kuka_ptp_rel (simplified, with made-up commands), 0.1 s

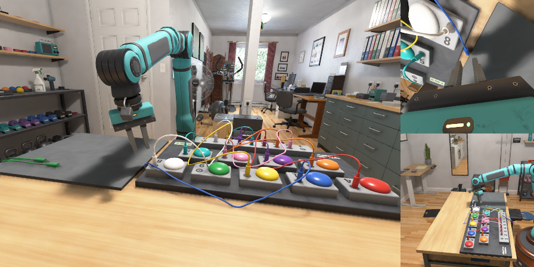R joints -12 10 98 5 83 141, 682 150 81, -21 5 -98, 74 -64 -19, 24. Base. Camera 1115 511 289, -89 -35 -29, -38 92 3

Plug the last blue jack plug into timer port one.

PTP_REL {A1 0.01, A2 1.43, A3 -0.70, A4 0.47, A5 2.33, A6 -4.17}
